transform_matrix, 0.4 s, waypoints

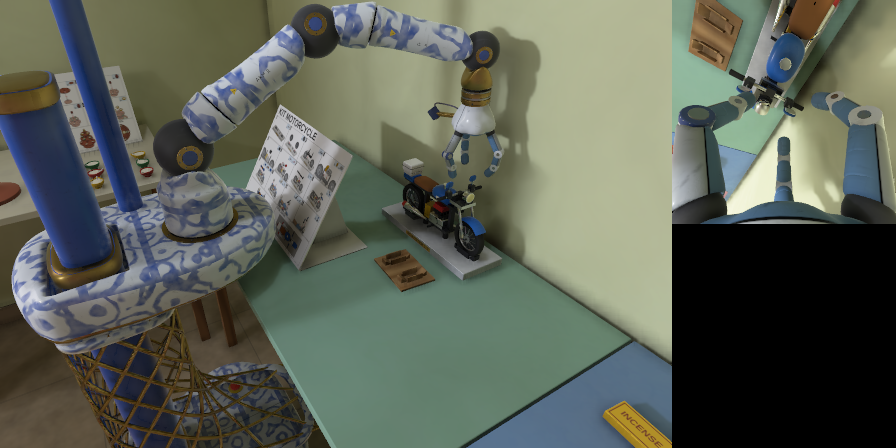R 635 -192 222, 4 -2 -100, 100 -4 4, 71, tips 0 -44 147, 37 22 147, -37 21 147. Base. Camera -70 -856 674, 40 74 -54, 87 -49 -3
matrix: 0.039 0.998 0.039 0.635 0.999 -0.038 -0.022 -0.192 -0.020 0.040 -0.999 0.222; gripper: 0.071; thumb: 0.000 -0.044 0.147; index: 0.037 0.022 0.147; middle: -0.037 0.021 0.147
base: 0.000 0.000 0.000

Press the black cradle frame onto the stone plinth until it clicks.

matrix: 0.026 0.966 0.257 0.560 1.000 -0.026 -0.004 -0.137 0.003 0.257 -0.966 0.228; gripper: 0.095; thumb: 0.000 -0.056 0.147; index: 0.048 0.028 0.147; middle: -0.048 0.028 0.147
